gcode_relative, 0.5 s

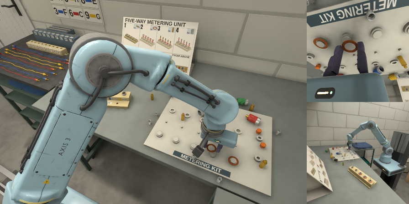R 478 -323 58, -1 0 -100, 0 100 0, 33. Base. Camera 118 -313 599, 63 33 -70, 42 -91 -5

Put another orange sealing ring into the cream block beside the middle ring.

G91 G1 X26.2 Y108.6 Z19.3 A-0.3 B-0.7 C0.0 S30.4
